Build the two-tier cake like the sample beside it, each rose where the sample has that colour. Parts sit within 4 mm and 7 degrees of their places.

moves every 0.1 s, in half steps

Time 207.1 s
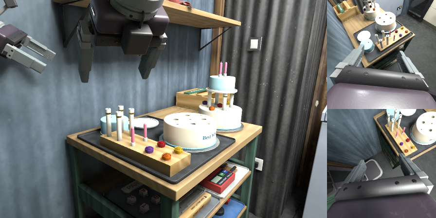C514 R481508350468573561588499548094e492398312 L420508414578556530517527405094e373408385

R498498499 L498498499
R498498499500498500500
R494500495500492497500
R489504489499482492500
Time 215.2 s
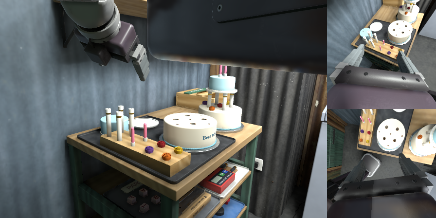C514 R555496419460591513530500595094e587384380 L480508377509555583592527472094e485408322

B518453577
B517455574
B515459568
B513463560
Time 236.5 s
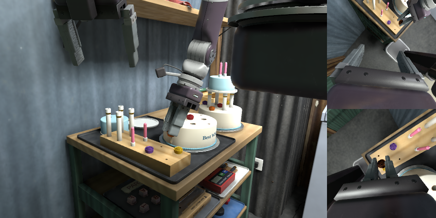C514 R506551399464592482454500589023e549433403 L476504356507591542599500485094e507393323

R551468588
R552474589
R554476590
R553480592
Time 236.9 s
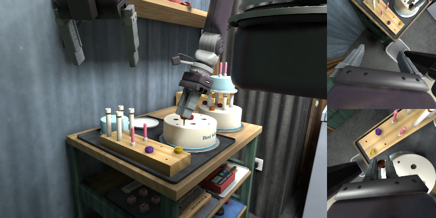C514 R517545418464592482454500589023e556427417 L476504356507591542599500485094e507393323

R553482592
R554484593
R554486593
R554490593
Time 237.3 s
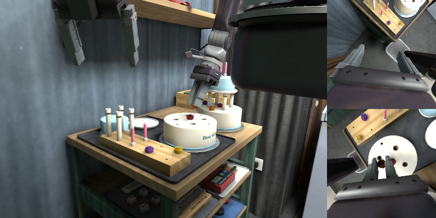C514 R528542439464592482454500589023e564424431 L476504356507591542599500485094e507393323

R554494593
R552502589500500500500
R547510580
R533518556
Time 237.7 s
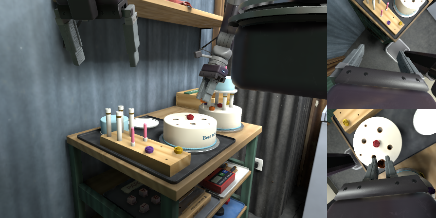C514 R539542457464591481454500589023e572426443 L476504356506591542599500485094e507393323

R518522529
R507516511
hold
hold
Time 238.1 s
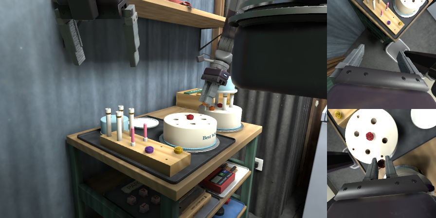C514 R541545461464592481454500589023e573430446 L476504356506591542599500485094e507393323

hold
hold
R489502494
R480506490
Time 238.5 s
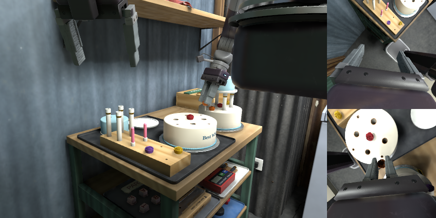C514 R540546461464592482454500589023e573430445 L476504356506591542599500485094e507393323

R481508488
R487510490
R495514494
R500516497
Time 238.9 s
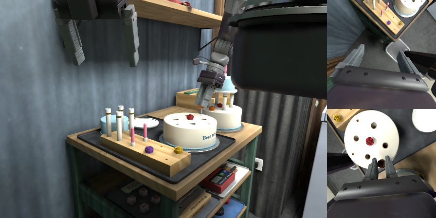C514 R537548459465592482454500589023e570432445 L476504356507591542599500485094e507393323

R501524498
R501530498
R501526498
R500516500
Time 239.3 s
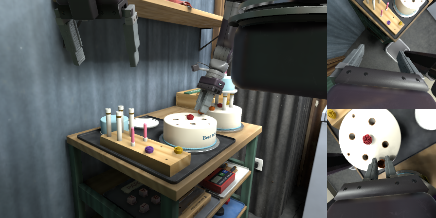C514 R537554459464592481454500589023e569437447 L476504356506591542599500485094e507393323

R501506498
hold
R501500498
hold
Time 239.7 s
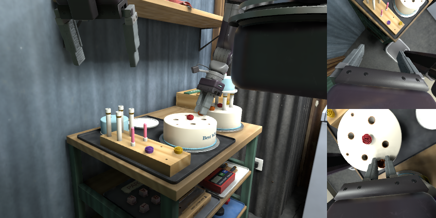C514 R537555459464592482454500589023e569438447 L476504356506591542599500485094e507393323

R501500498500500500521
hold
hold
hold
R501496498
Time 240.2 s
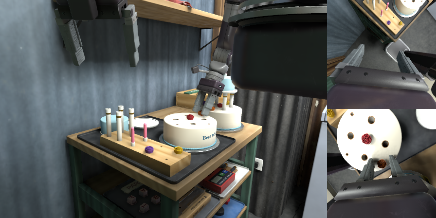C514 R537555459464592482454500589044e569438447 L476504356507591542599500485094e507393323

R503486500
R501474498
R494460488
R482452471
